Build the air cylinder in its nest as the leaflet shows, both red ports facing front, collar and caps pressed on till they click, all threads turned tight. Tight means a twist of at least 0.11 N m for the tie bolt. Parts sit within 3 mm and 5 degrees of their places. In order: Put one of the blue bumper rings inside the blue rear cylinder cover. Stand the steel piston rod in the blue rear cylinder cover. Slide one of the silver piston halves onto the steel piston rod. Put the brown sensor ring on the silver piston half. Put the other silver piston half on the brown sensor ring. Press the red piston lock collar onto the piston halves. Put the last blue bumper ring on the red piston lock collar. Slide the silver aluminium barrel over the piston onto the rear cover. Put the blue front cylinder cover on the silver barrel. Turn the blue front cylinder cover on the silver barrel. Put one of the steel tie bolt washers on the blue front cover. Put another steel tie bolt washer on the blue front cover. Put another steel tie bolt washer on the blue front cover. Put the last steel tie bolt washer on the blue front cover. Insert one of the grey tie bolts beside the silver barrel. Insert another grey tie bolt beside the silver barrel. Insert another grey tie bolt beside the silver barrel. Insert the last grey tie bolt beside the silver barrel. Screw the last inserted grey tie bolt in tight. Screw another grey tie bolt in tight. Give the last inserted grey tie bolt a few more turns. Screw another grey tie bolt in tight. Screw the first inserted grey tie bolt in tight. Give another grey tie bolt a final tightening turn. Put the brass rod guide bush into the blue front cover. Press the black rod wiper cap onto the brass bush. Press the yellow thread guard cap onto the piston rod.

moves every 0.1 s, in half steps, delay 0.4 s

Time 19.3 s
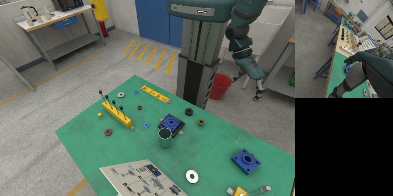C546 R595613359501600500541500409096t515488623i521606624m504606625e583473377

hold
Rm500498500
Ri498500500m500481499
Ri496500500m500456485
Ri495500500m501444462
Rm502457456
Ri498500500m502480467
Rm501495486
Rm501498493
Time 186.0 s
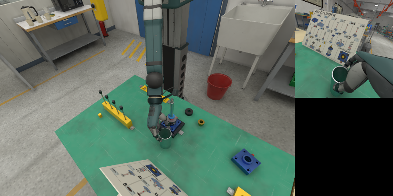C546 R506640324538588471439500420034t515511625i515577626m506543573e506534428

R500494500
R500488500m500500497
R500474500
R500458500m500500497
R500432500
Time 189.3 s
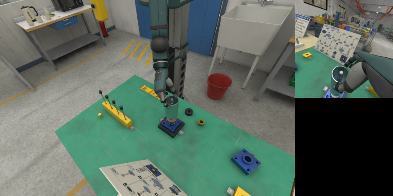C546 R516615348539588473444500417033t516512625i516577625m506544563e510492428

R498522500
R498528502
R498528500
R500528502
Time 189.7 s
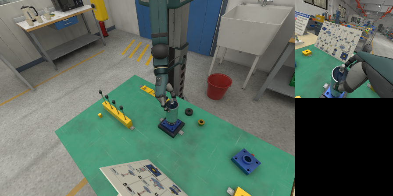C546 R516621348539588473444500417033t516512625i516577625m506544563e510498427

R500522500
R500516500
hold
hold
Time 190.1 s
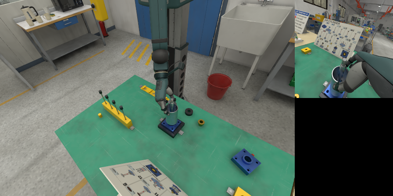C546 R516627348539588473444500417033t516512625i516577625m506544563e510503426

hold
R500500500t501513499i500488498
Rt499500500i500499500
Rt500498500i500502500
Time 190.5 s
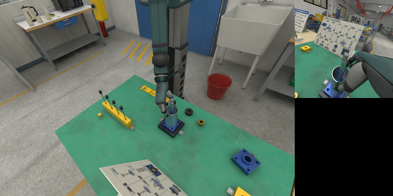C546 R516631348539588473444500417033t516512625i516577625m506544563e510507425

Rt500496500i501504500
Rt500491500i500512500m500499503
Rt500490500i500513500m500500506
Rt500495500i500508500m500498507
Ri500502500m500500506
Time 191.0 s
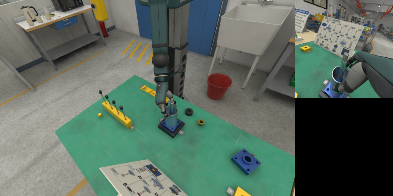C546 R516631348539588473444500417036t516510625i515578625m506544563e510507425

Rt500502500m500500505
Rm500501504
hold
hold
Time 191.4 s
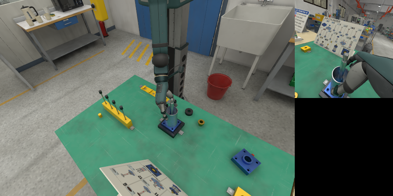C546 R516631348539588473444500417050t516502625i516591626m506543569e510507425

R488478510500502500500
R476454518500506500500
R466430526500508500500
R462416530500508500500
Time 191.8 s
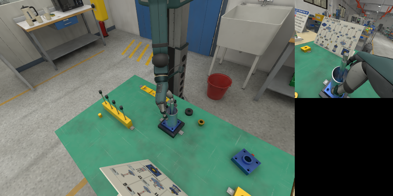C546 R516631348539588473444500417049t516503625i516590626m506544574e510507425

R480402522502502500500
R506400516504496502500
R542428528506484508500
R571466547510472514500
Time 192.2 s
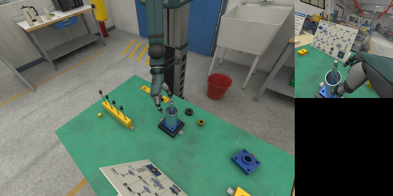C546 R510620352539588471440500420049t516503625i516590626m506544574e507497427

R583498555510468516500
R583516555510466516500
R581528553508466516500
R581534551506464516500
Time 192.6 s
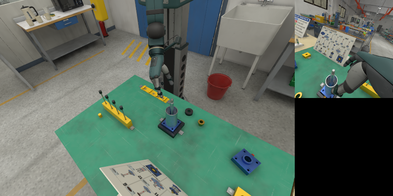C546 R514603358537590476446499416049t516503625i516590626m506544574e508478433

R579542551506464516500
R575548549504466514500
R573556547502466514500
R568562545502468514500
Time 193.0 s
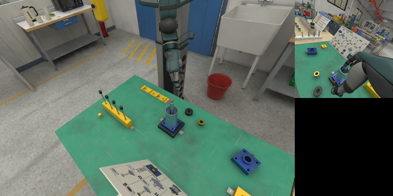C546 R530607371529595490469499405049t516503625i516590626m506544574e517475435

R552556537502474510500
R536542524500484506500
R520522512500492502500
hold
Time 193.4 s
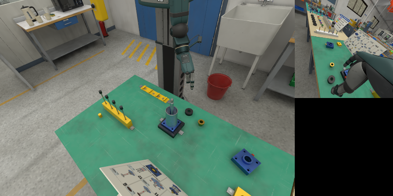C546 R545618381519598499495500400049t516503625i516590626m506544574e527481433

hold
R500500500
hold
B500500494
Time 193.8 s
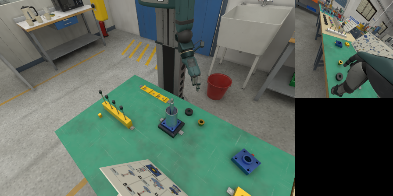C546 R551626386515599501506500400049t516503625i516590626m506544574e533488432

B500500482
B500500469
R498500500 B500500457
R498500500 B500500447
R498500500 B500500438
